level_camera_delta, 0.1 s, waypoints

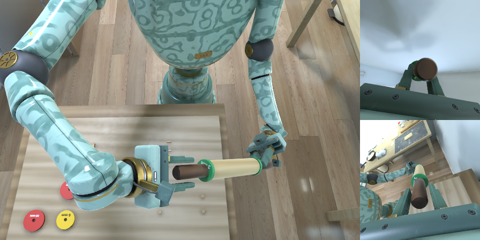R 19 557 124, 72 66 20, 2 28 -96, 41. L 231 749 191, -49 -52 -70, 66 -75 10, 29. Base. Camera 914, 0 91 40, 100 0 0

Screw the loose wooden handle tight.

R500500500473476492500 L500498500500500501471 B500500501
